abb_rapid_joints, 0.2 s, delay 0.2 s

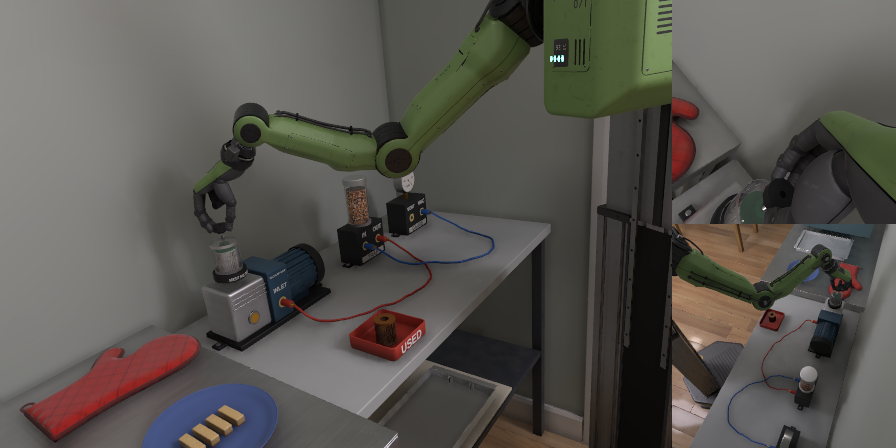R joints 39 22 75 -82 29, 650 -388 253, 0 0 -100, 79 -61 0, 23, tips 15 28 124, 24 66 125, 6 66 125, -10 42 56. Torso joints 800. Base. Camera 696 637 560, -26 -91 -32, -94 31 -13
MoveAbsJ [38.8,22.0,74.6,-81.9,28.8], vmax, fine, tool0;
g_MoveTo 23.0;
Set_thumb [15.3,27.8,123.9];
Set_index [24.2,65.7,125.1];
Set_middle [6.2,65.9,124.9];
Set_ring [-10.0,42.3,56.2];
Set_torso [800.1];
Set_base [0.0,0.0,0.0];

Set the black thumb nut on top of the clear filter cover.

MoveAbsJ [37.6,22.1,75.5,-81.0,30.6], vmax, fine, tool0;
g_MoveTo 8.4;
Set_thumb [18.1,55.1,113.8];
Set_index [21.9,51.7,120.9];
Set_middle [6.0,51.8,118.8];
Set_ring [-10.0,41.9,56.4];
